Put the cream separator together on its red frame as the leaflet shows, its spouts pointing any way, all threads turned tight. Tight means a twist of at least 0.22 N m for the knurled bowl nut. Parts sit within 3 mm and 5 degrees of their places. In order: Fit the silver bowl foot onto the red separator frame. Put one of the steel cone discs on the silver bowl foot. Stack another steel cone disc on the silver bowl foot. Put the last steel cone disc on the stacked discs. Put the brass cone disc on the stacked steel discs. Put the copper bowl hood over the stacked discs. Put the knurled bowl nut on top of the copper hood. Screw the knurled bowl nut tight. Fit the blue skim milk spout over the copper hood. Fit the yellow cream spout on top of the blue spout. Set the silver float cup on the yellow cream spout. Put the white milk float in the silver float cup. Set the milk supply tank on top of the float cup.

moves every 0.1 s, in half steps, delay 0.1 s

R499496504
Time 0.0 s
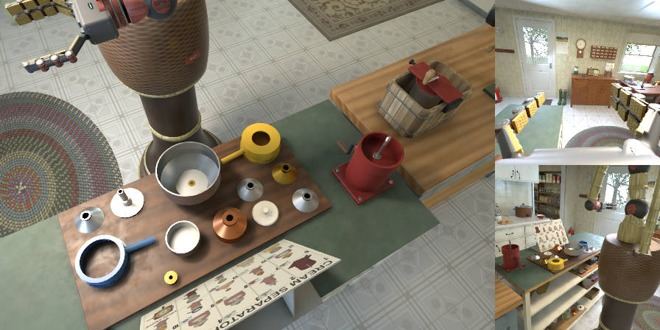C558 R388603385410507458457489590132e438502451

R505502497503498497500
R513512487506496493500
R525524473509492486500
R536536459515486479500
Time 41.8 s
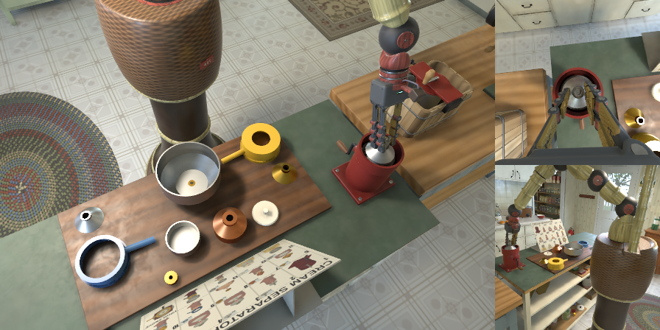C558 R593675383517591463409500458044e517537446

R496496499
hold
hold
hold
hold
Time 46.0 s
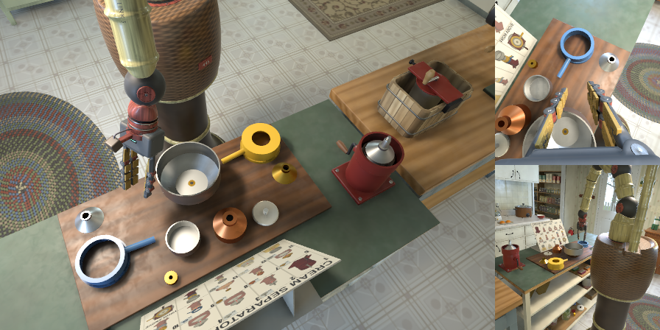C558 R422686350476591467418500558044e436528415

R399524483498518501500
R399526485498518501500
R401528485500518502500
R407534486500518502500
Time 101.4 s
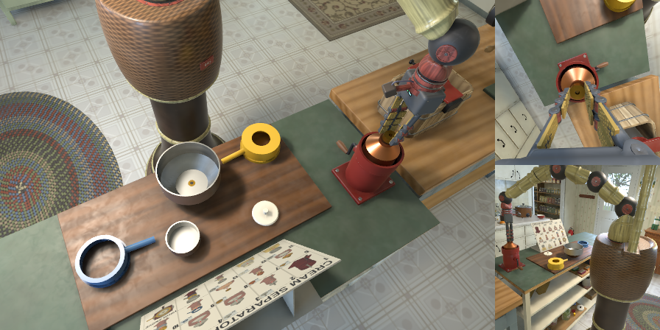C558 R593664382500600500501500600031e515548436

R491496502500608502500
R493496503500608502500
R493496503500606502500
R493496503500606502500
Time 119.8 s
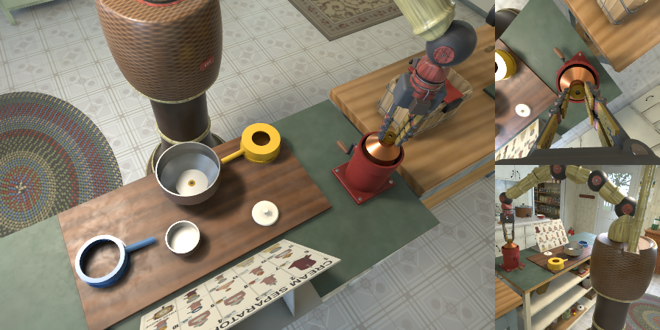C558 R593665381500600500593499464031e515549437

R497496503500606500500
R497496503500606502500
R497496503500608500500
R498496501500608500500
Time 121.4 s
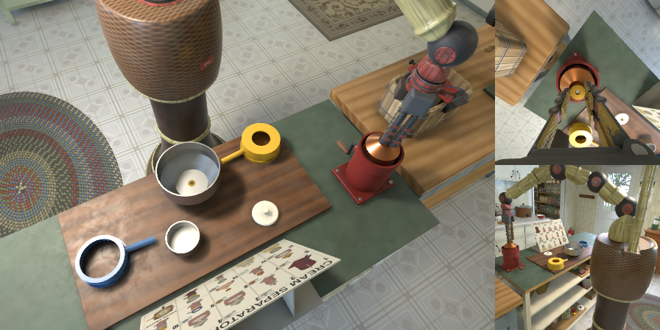C558 R593665382500600500468500405031e516549436

hold
hold
R496496501
hold
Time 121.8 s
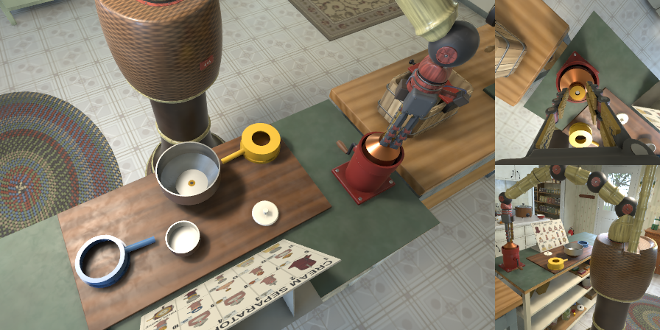C558 R593665382500600500468500405043e516549436

R493496503500494500500
R496496501500472500500
R496496501500446498500
R496496501500420498500
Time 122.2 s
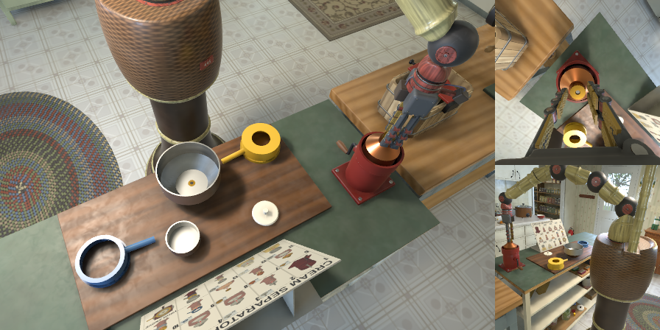C558 R593665382500600500496500400043e516549436

R496496501500402500500
R496496501500396500500
R496496501500394500500
R496496499500394498500
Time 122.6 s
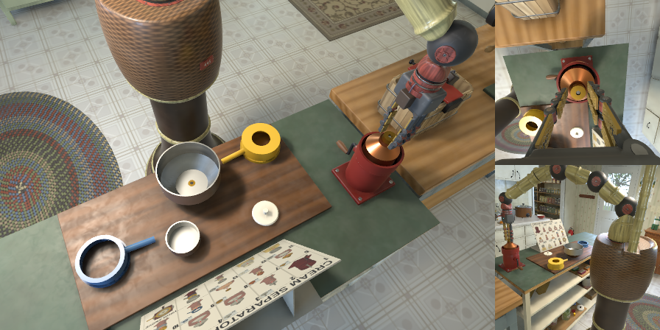C558 R593665382500600500569500427043e515549437

R496494499502394499500
R494496499502394500500
R496496499500392500500
R496496501500392500500
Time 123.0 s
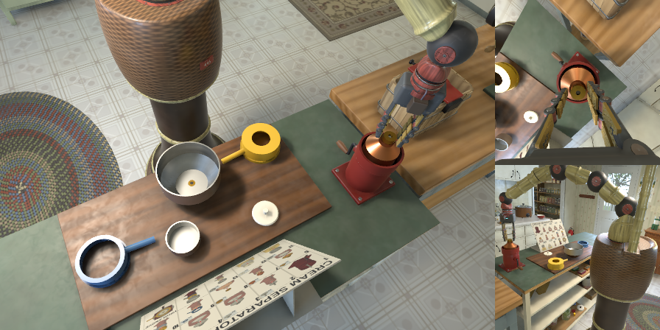C558 R593665382500600500600500500043e515549436

R496494501500394500500
R496496501500394498500
R496496499500394498500
R496496499500394500500
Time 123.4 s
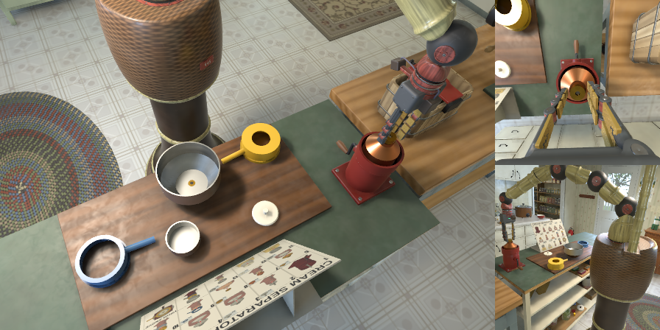C558 R593665382500600500576500565043e515548437

R496496499500394500500
R496498501502394500500
R496496499502394500500
R496496499500394500500
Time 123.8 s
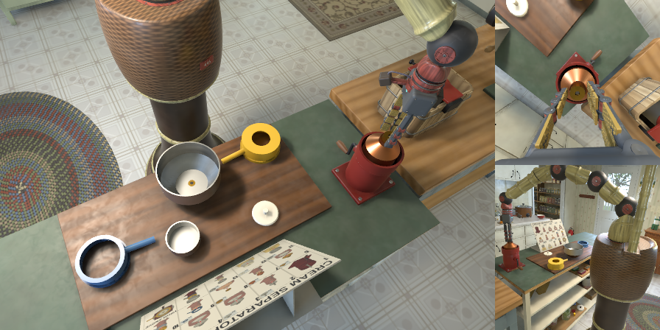C558 R593665382500600500496500600043e515549436

R496496499500392498500
R496496501500392498500
R496496501500396500500
R498496501500412500500
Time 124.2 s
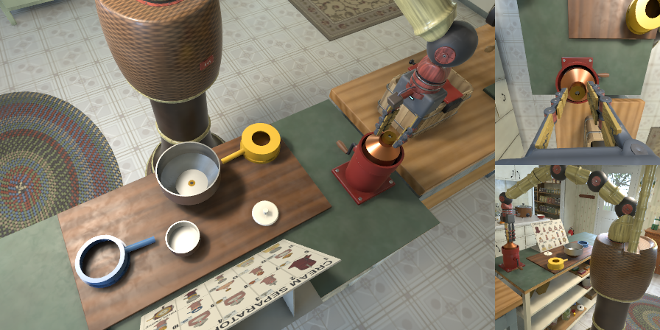C558 R593665382500600500426500567043e515549437

R498498501500432500500
R496496499500462498500
hold
hold
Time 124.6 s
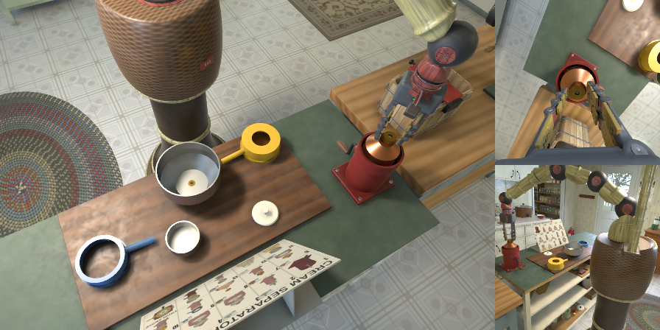C558 R593665381500600500412500548043e515549436

hold
R498498501500500500460
R498498501500500500460
R496496501500500500460
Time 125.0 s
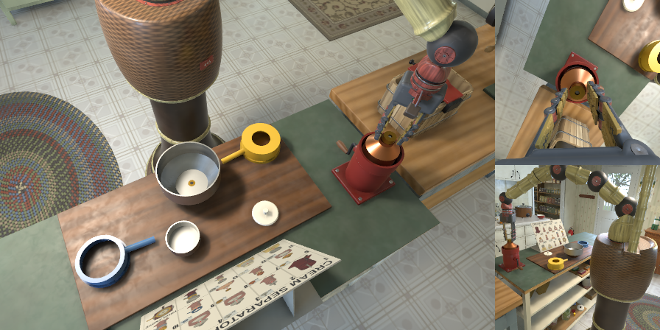C558 R593665382500600500412500548042e515549436

hold
R496496501500500500461
hold
hold
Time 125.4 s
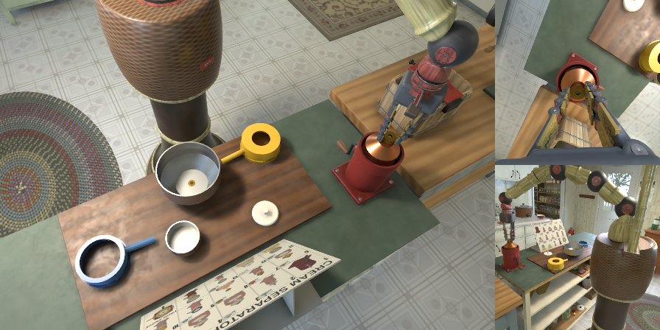C558 R593665381500600500412500548032e515549437

hold
R494496501500504500500
R494496501500526500500
R494496501500554500500
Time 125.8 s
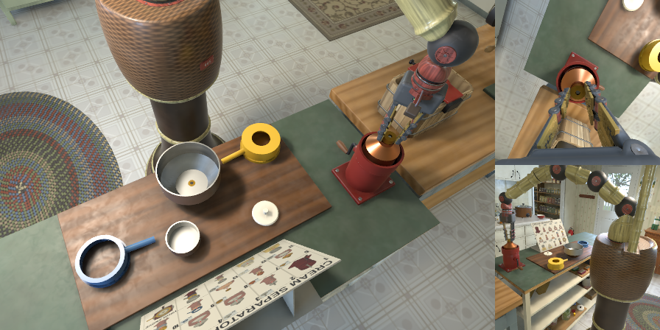C558 R593665381500600500420500559031e515549437

R493496503500580500500
R493496503500598500500
R493496503500606500500
R493496503500608502500
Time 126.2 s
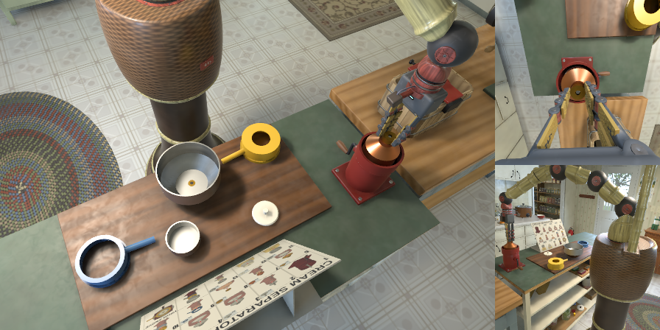C558 R593665381500600500470500595031e515549437

R493496503500608502500
R493496503500606500500
R493496503500606500500
R495496503500608500500
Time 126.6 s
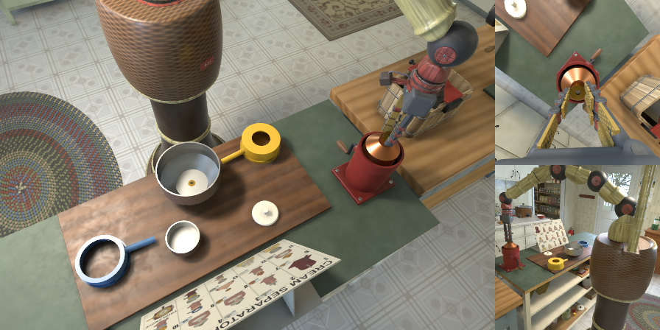C558 R593665381500600500547500588031e515549437

R495496503500608500500
R495496503500606502500
R495496503500606502500
R495496503500608502500
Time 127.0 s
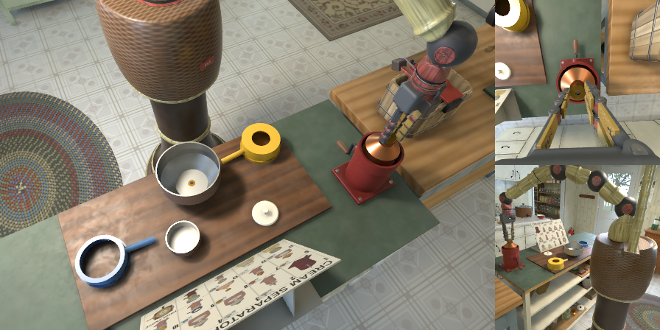C558 R593665382500600500596500528031e515549437

R495496503500608500500
R496498499500608500500
R495498497500608500500
R494498499500606500500
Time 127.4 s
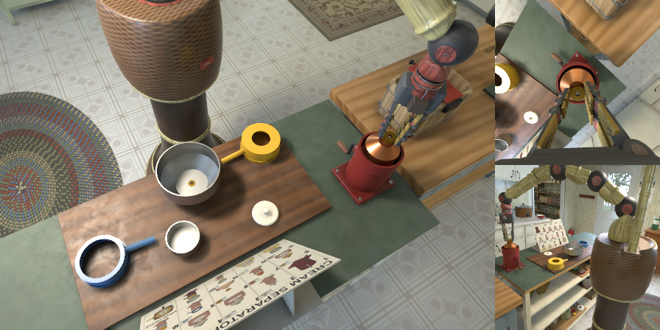C558 R594665382500600500582500443033e515549437

R492498498500594500500
R496498501500572500500
R496498501500540502500
R494498501500516502500
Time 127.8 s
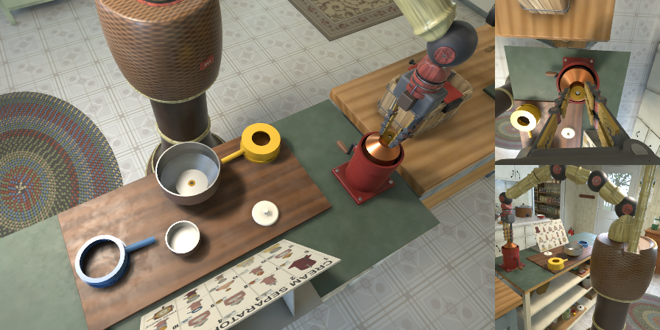C558 R594665382500600500551500414031e515549437

hold
hold
R492496500500518500500
R492496500500532500500
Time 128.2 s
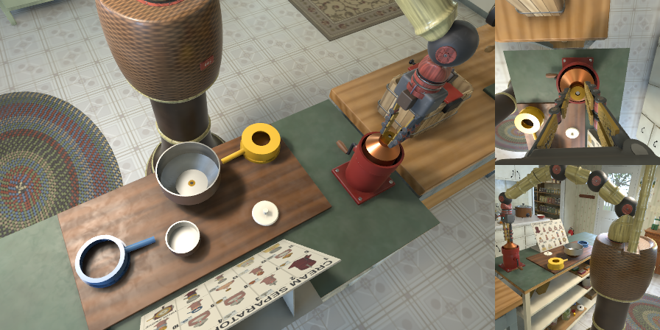C558 R594665382501600500543500410031e515549437

R492496500500524502500
R490496500500510502500
hold
hold
R490496500500504500540
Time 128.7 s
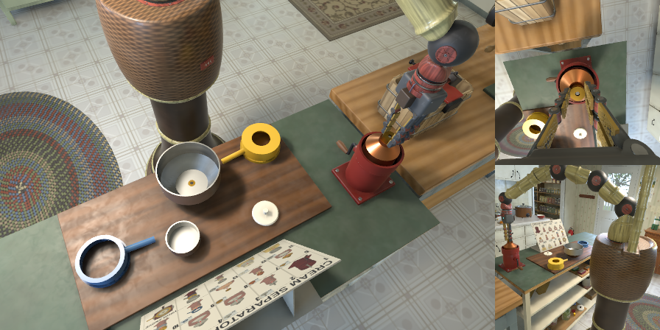C558 R594665382500600500538500407031e515549437

R490496500500504500540
R490496500500504502540
R492496500500504502540
R492496500500504500540
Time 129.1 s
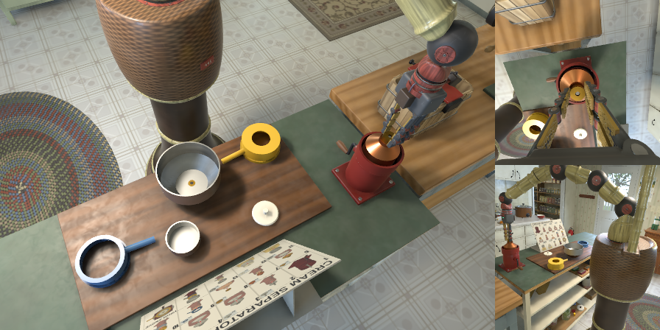C558 R593665382500600500537500407040e515549437

R498496500500502500540
R500498500500500500540
R500498500500500500540
R498496501500500500540
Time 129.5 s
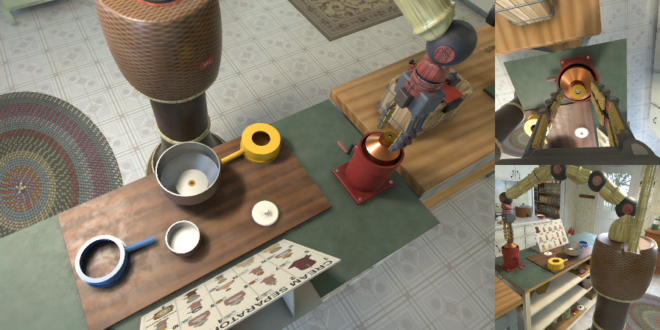C558 R593665382500600500536500407070e515549437

R496496501500500500540
R494496501500500500540
R494496501500500500540
hold
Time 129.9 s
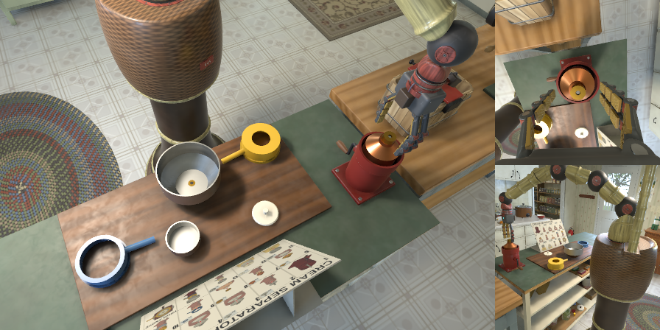C558 R593665382500600500536500407105e515549437

R498496500
hold
hold
hold
